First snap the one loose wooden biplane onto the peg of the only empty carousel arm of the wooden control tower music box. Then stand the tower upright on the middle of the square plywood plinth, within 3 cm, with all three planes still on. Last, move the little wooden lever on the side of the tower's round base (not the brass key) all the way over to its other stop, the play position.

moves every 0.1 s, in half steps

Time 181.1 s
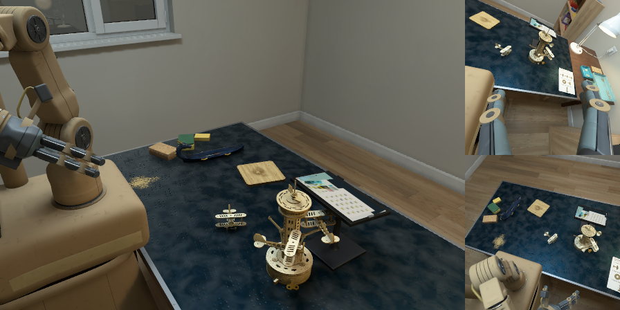C527 R438570377577559523553459426106t500437622i510562623m490562623e406522414

R503500500
R506504505503496506500t500506500i500494500m500494500
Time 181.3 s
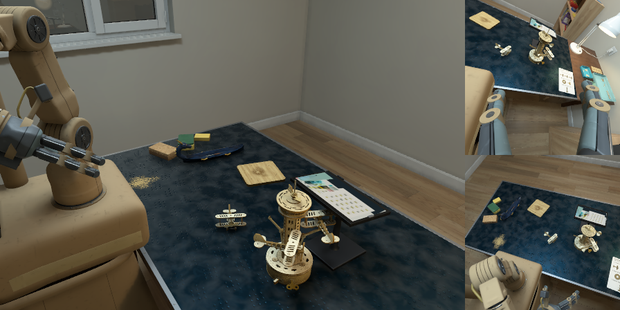C527 R438570377577559523553459426106t500437622i510562623m490562623e406522414

R513512512506490514500t500512500i500489500m500489500
R522522523511480527500i500489500m500489500
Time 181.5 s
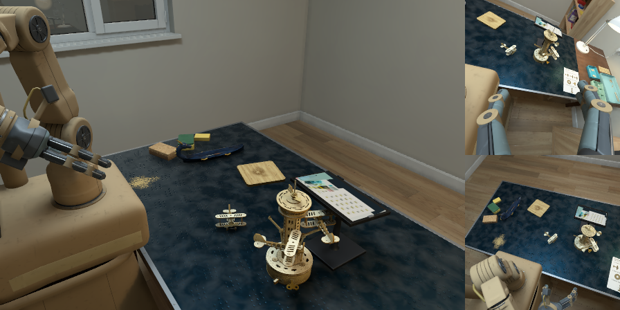C527 R439572379571564529560466428096t500444623i510555624m490555624e406522414

R531530535514470541500t500510499i500490499m500490499
R538538544511462552500t500507499i500490499m500490499
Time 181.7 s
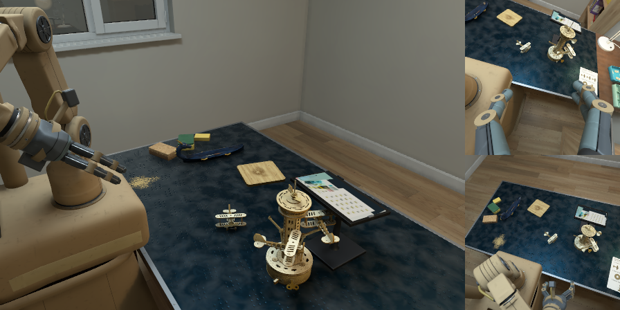C527 R442576384555573541574481435085t500450622i510549623m490549623e408522413

R542546551506458558500t500506500i500489500m500489500
R545548557499454559500t500505500i500488500m500488500
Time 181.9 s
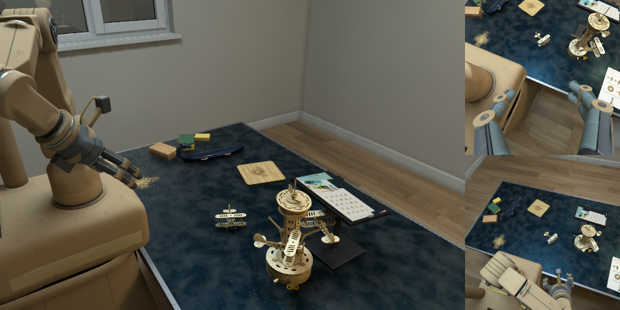C527 R446581390529582549586500449075t500453622i510543623m490543623e412523412

R547548558490452557500t500506500i500487500m500487500
R546548560482450551500t500507500i500488500m500488500
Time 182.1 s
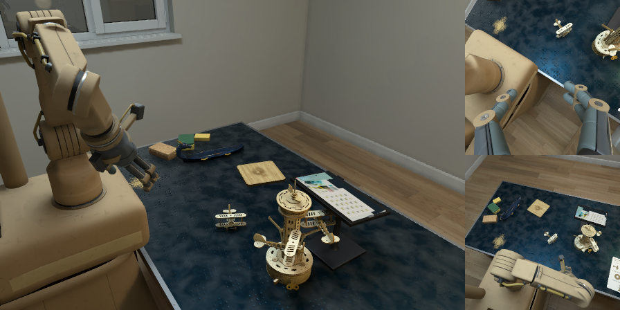C527 R451587396501588547592518465065t500456622i510535623m490535623e418524411

R544550561474448545500t500508500i500488500m500488500
R543550562469446539500t500509500i500490500m500490500
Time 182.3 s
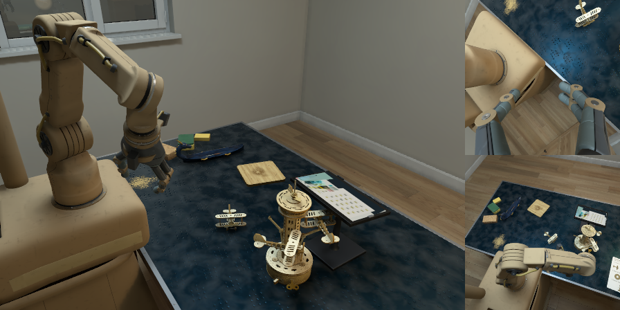C527 R455592403477591535593531482054t500461622i510529623m490529623e425525412

R543550565464444532500t500509500i500495500m500495500
R544552567461440521500t500509500i500496500m500496500
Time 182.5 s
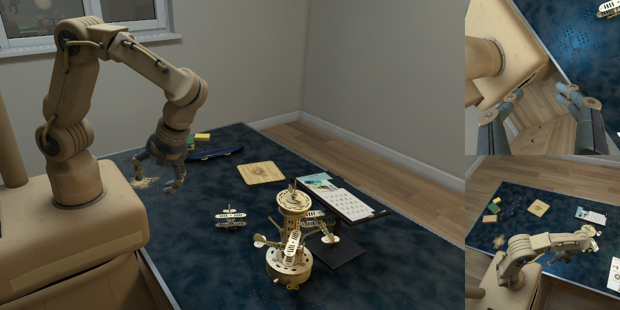C527 R458596408464591521592538493047t500465622i510526623m490526623e432527416

R543552568459436514500t500511500
R540552568461434507500t500504499i500495499m500495499
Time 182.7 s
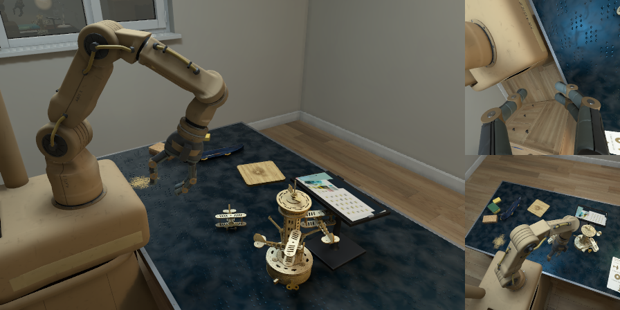C527 R463604416456589490588545513038t500472622i510524623m490524623e439530422

R539554567465430497500t500516496i500486496m500486496
R537556568469428490500t500503500i500499500m500499500
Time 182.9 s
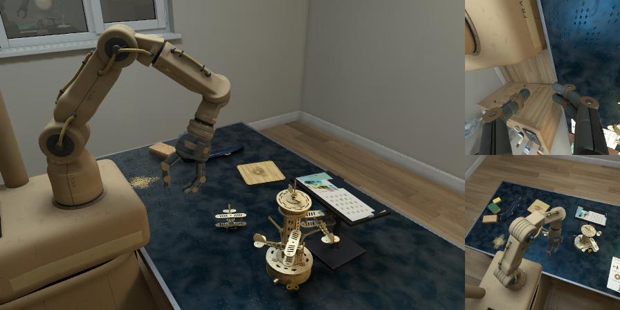C527 R467609423463587466583547530026t500478621i510518621m490518621e443533431

R537556568474426484500t500511498i500494499m500494499
R537556565482424481500t500496502i500507502m500507502
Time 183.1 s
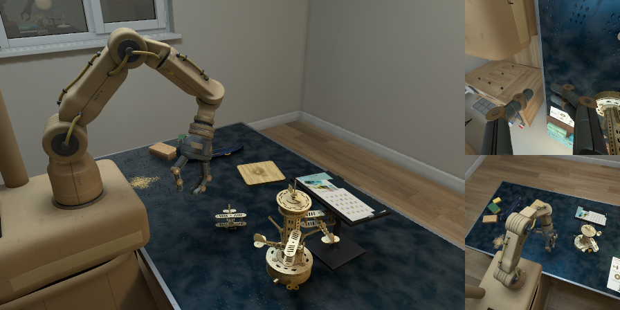C527 R472616430480584450574546548023t500481621i510518622m490518622e444535439

R536554564490422479500i500505501m500505501
R536554561498422479500
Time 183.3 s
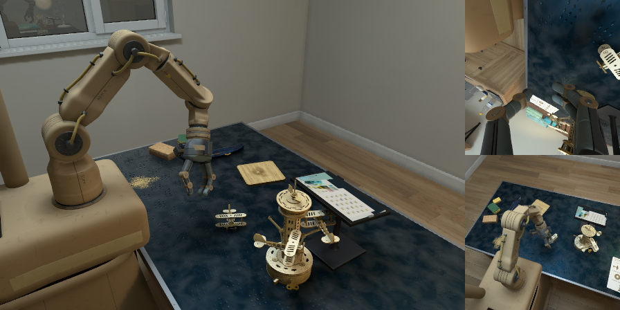C527 R476621437503582444561544566030t500477622i510522623m490522623e443537446

R534554560505420483500
R533552556512422487500
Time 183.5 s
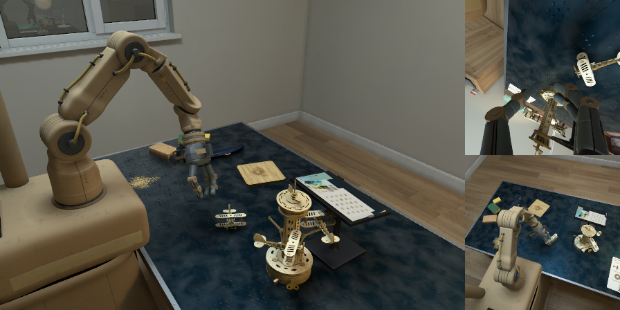C527 R480627444524583449541539582033t500476622i510523623m490523623e441539451

R533548553515426493500
R528542546515436495500
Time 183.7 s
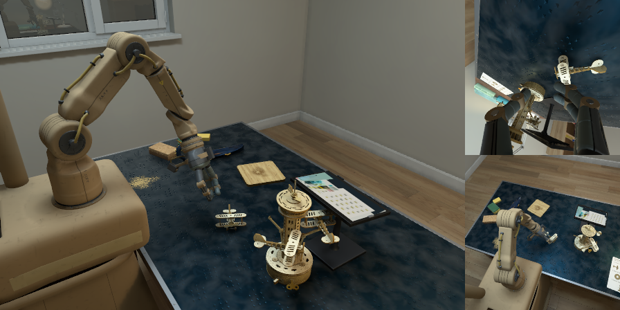C527 R484632450538584461519534592033t500476622i510523623m490523623e441539453

R524536536514448500500
R516528526511460503500
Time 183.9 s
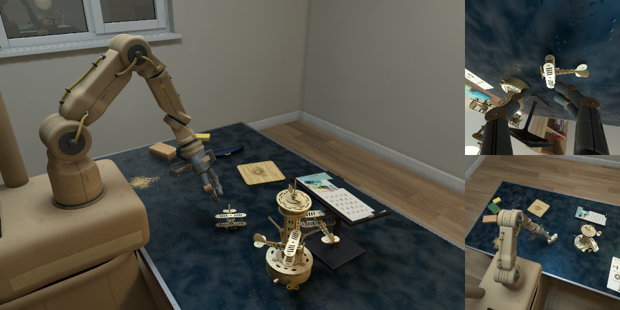C527 R486635453542585470505531595033t500476622i510523623m490523623e442540453

R512518517507472504500
R509508508506484503500
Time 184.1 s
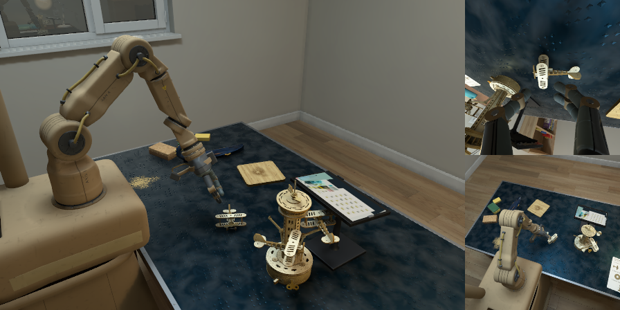C527 R487638456544587478493528596033t500476622i510523623m490523623e443541453

R506504503
hold
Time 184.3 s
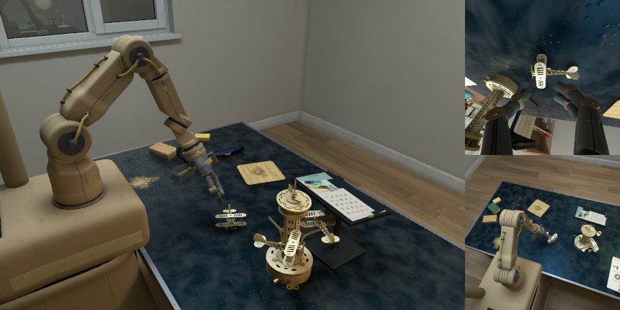C527 R487638456544587479492527596033t500476622i510523623m490523623e443541453

hold
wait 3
R504500496
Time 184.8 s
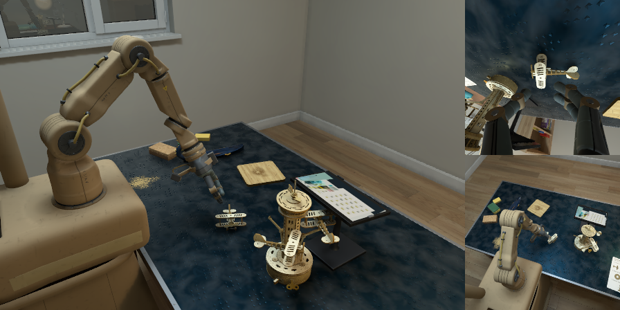C527 R488638456544587479492527596033t500476622i510523623m490523623e443541453

hold
hold
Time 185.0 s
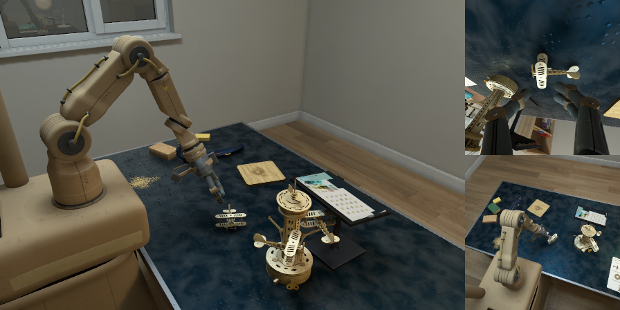C527 R488638455544587479492527596033t500476622i510523623m490523623e443541452

hold
R504508496
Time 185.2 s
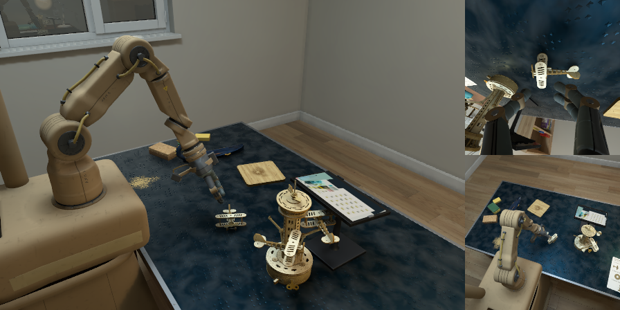C527 R488638455545587479492527596033t500476622i510523623m490523623e443541452

R507518493499502501500
R511530491
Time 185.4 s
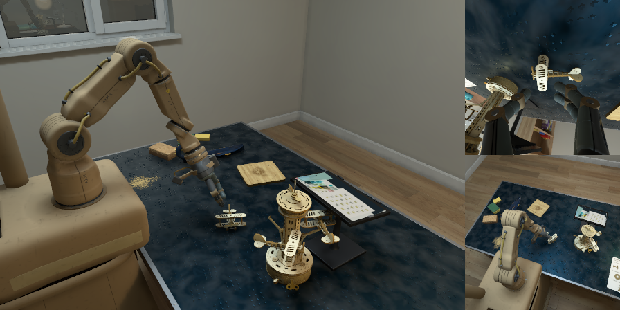C527 R489641455544587479493527596033t500476622i510523623m490523623e445543453

R515538490500502500500
R518538490500502500500
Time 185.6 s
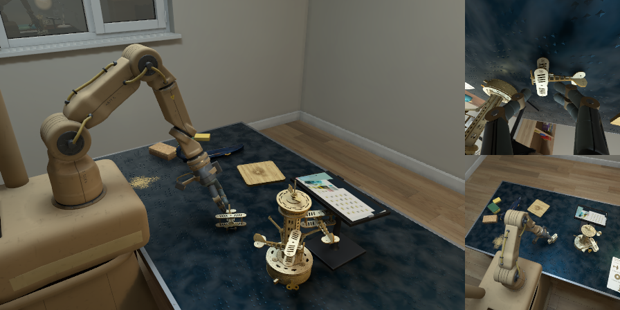C527 R490645454544587478493528596033t500476622i510523623m490523623e447546453

R517534488
R514528491
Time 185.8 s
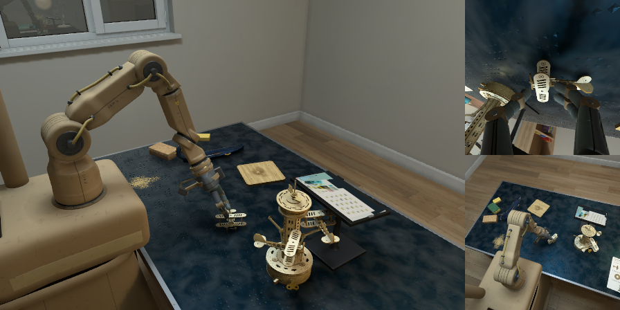C527 R492648453543587478493528596033t500476622i510523623m490523623e450549453

R511520494500502500500
R508514494
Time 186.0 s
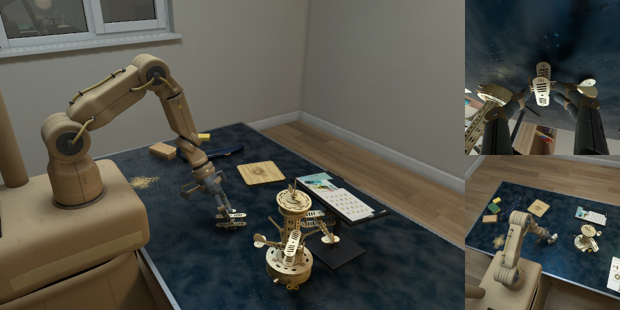C527 R493651452543587477494528596033t500476622i510523623m490523623e451552454

R507510496
hold
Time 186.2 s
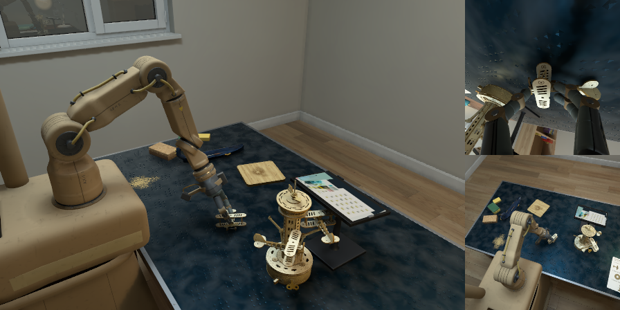C527 R493652452543587477494528596033t500476622i510523623m490523623e452553454

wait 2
Rt500505500i500495500m500495500
hold
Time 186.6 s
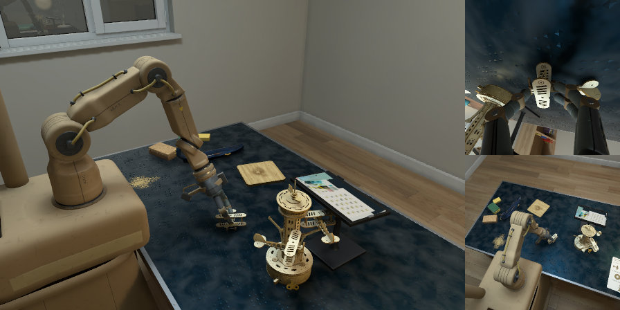C527 R493652452543587477494528596032t500476622i510523623m490523623e452553454

Rt500505500
Rt500505500i500495500m500495500
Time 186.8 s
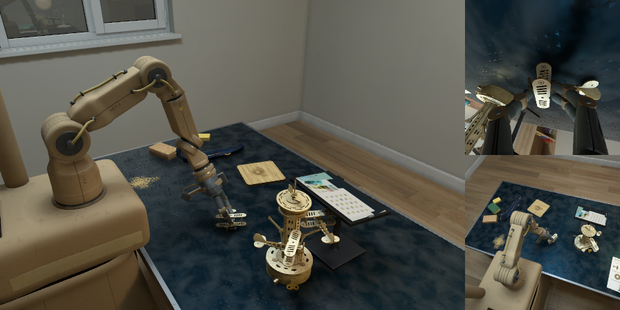C527 R494652452543587477494528596025t500480622i510519623m490519623e452553454

Rt500505500i500495500m500495500
Rt500505500
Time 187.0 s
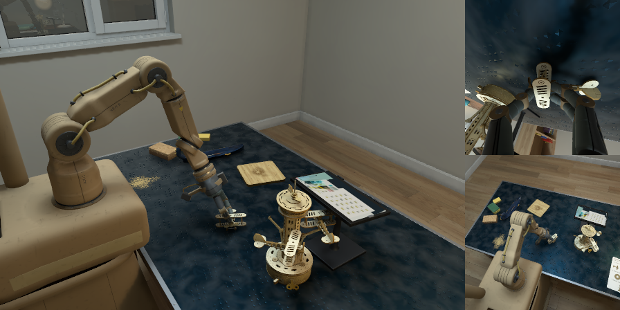C527 R494652452543587477494528596020t500483622i510517623m490517623e452553454

Rt500505500i500495500m500498500
Rt500500499i500495500m500501500
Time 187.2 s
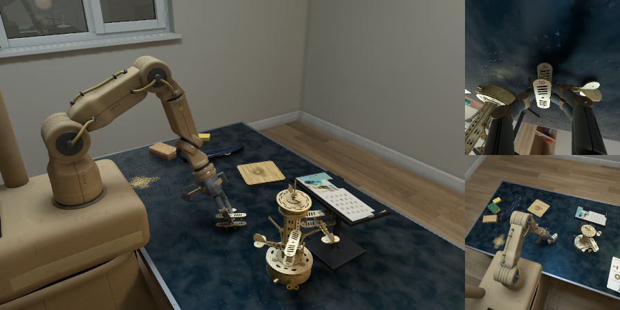C527 R493652452543587477494528596018t500484623i510514623m490517623e452553454

Ri500495500
Ri500495500
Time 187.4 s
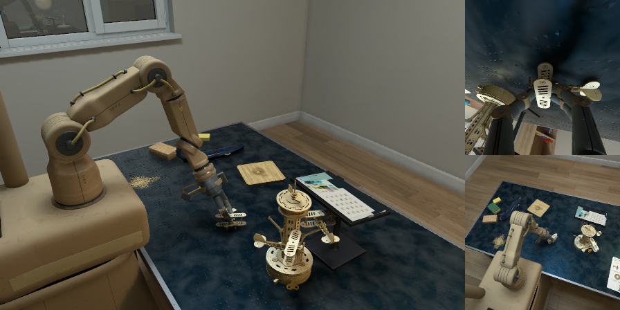C527 R493652452543587477494528596017t500483622i510512623m490518624e452553454

Ri500495500m500499500
Ri500495500
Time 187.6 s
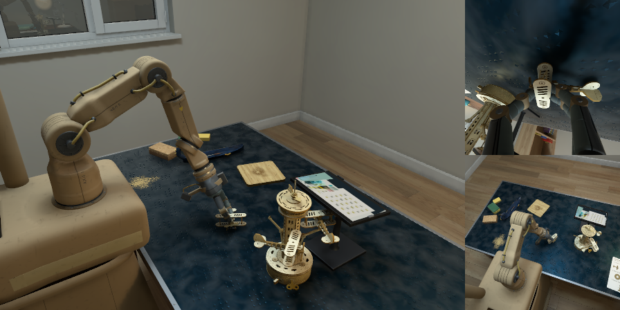C527 R494652452543587477494528596016t500483622i510509623m490518623e452553454

Rt500499501i500495500
hold
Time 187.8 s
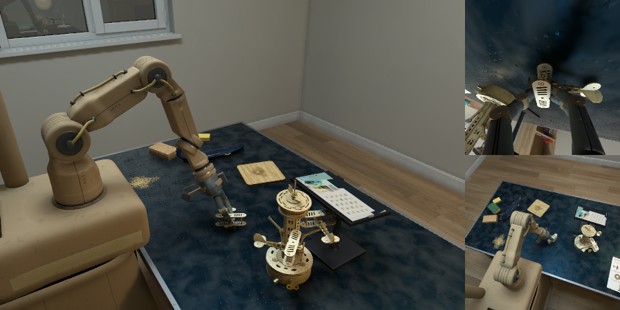C527 R494652452543587477494528596016t500482622i510507624m490517624e452553454

Rt500504499i500498499m500496499
Rt500506498i500497498m500495498
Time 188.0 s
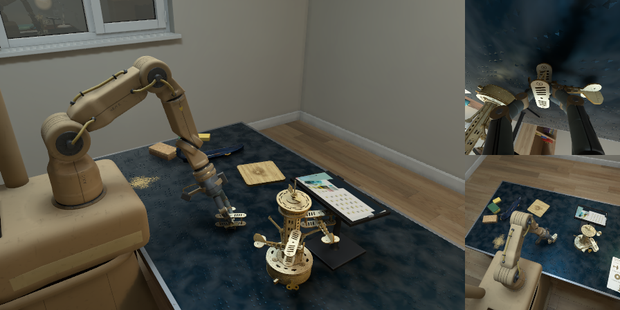C527 R493652452543587477494528596015t500482623i510506624m490517624e452553454

hold
Rt500506498i500496498m500493498
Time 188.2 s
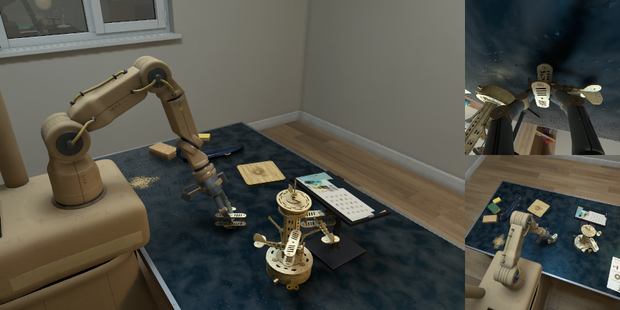C527 R494652452543587477494528596014t500483622i510505623m490517623e452553454

R501498499i500497499
R501494499
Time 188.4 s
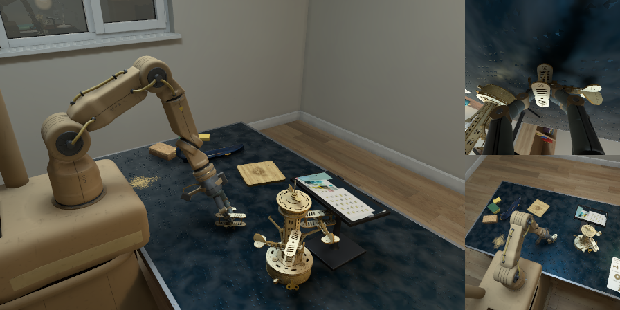C527 R494652452543587477494528596013t500483622i510504622m490517623e452553453

R501488499i500498500
R501482499
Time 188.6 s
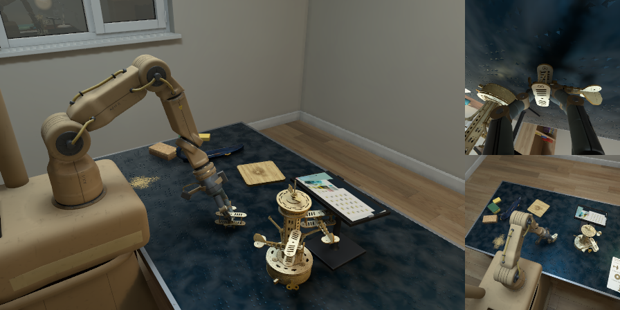C527 R494650452543587477494528596013t500483622i510504622m490517624e451552453

R501478499
R501478499
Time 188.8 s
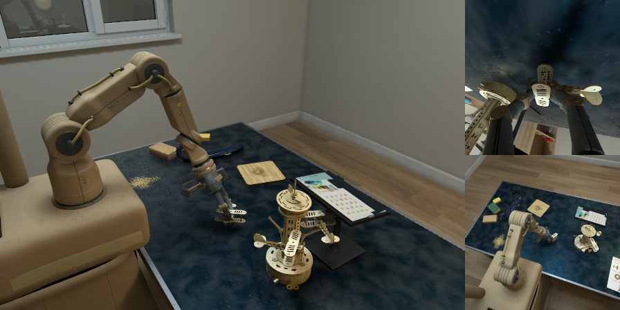C527 R494648452543587477494528596013t500483622i510504623m490517624e451550453

R501484499
R501492499
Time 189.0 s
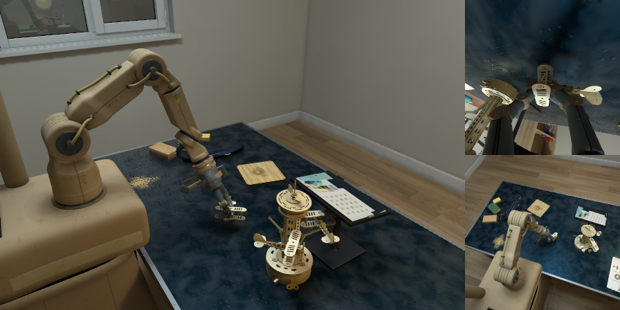C527 R494646452543587477494528596013t500483622i510504623m490517624e450548452

hold
hold
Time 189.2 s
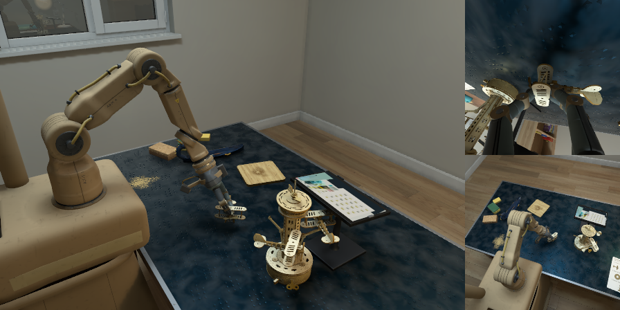C527 R494645452543587477494528596013t500483622i510504623m490517624e450548452

R505494491501506499500
R508486483501514493500
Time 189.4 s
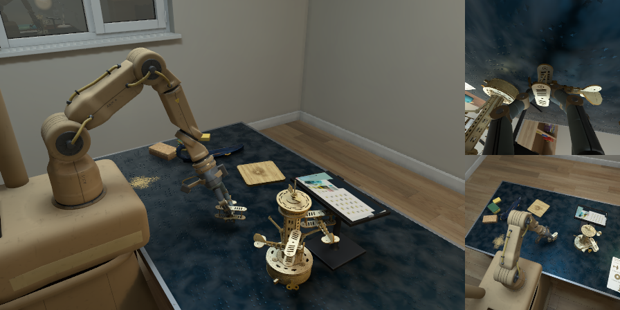C527 R494645451543587477496527596013t500483622i510504623m490517624e450548452

R511476471501526490500
R514464461501536487500
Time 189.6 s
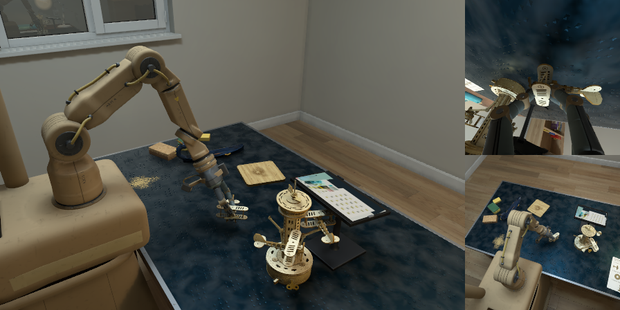C527 R495643449544586475502527596013t500483622i510504623m490517624e449546451

R514454453504546484500
R513448446505552486500
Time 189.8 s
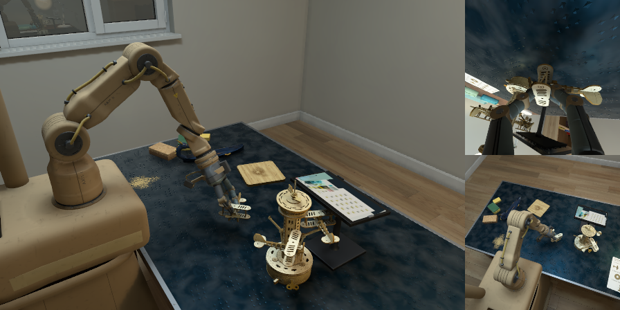C527 R496637443544583467524525594013t500483622i510504623m490517624e448544448

R515444443505554489500
R520446441507554490500
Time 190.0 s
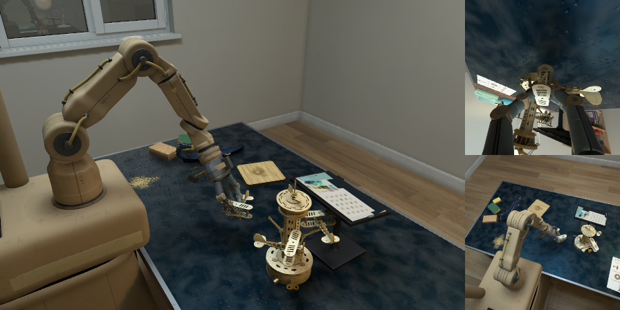C527 R498631437540583461543521588013t500484622i510504623m490517624e447541445

R527454443508550491500
R533462448508544494500
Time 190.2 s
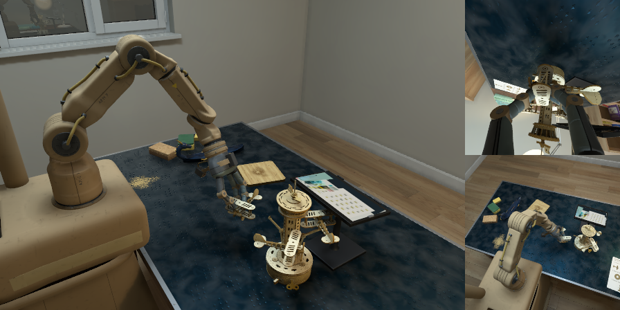C527 R500626430535583456560516578013t500484622i510504623m490517624e448539442

R536472457508536497500i500499499m500492497
R534480467508526497500
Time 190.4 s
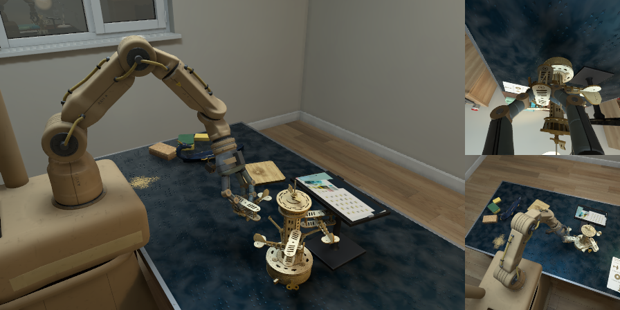C527 R503623427531584455569513572013t500484622i510504623m490517624e449540439

R525488477506518497500
R517494485501510499500
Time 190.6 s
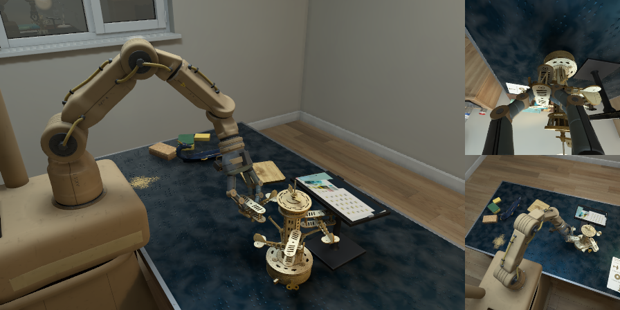C527 R507621423527585455576510564013t500484622i510504622m490517623e450541437

R510496493501504499500
hold
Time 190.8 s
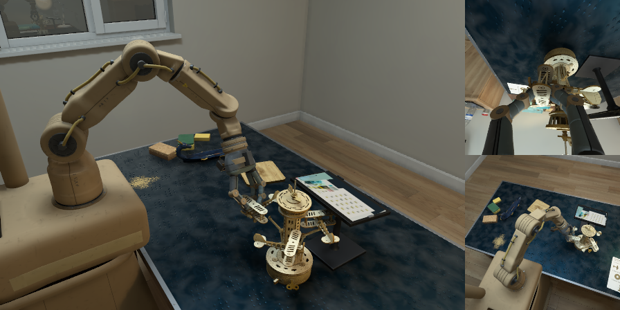C527 R508621422526585455577510563013t500484622i510504622m490517623e451541437

R501500499
hold
